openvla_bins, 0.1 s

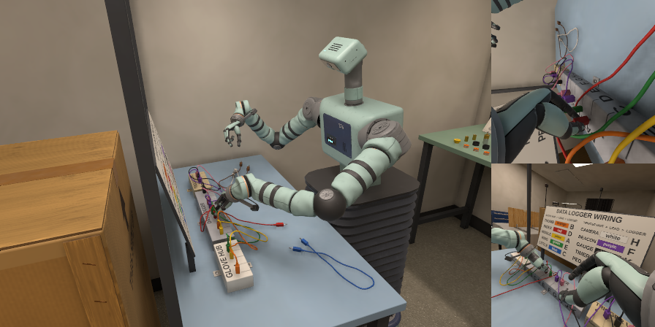R -46 -82 1382, 23 94 -25, -83 6 -55, 14, tips 12 21 105, 13 58 106, 5 37 62. L -109 181 1205, -60 78 21, 19 39 -90, 0, tips 12 -30 104, 13 -48 105, 6 -37 55. Base. Camera 1535, -5 -91 -40

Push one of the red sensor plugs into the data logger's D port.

128 128 128 128 128 128 43 128 128 128 128 128 128 128 128 128 128 130 128 128 128 128 0 128 128 128 128 128 128 128 128 128 128 128 128
